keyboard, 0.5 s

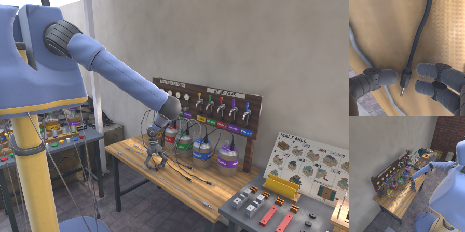R -112 832 1356, 11 98 -15, 92 -4 39, 26, tips 0 -25 159, 15 24 160, -15 23 160. Base. Camera 845, 1 31 95, 100 -2 0

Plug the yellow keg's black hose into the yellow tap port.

> f6 x1 thumb 0 3 0 index 0 -2 0 middle 0 -2 0
